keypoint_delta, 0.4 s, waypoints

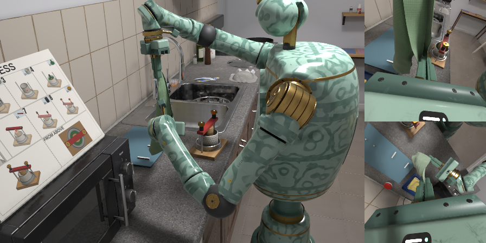R -99 331 1212, 6 100 -7, 64 -9 -77, 2. L -51 531 1185, 14 41 90, 99 0 -15, 2. Base. Camera 726, -1 39 92, 100 4 0

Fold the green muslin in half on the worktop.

R500500500503499496497500503 L500500500496500501505500499 B500500500
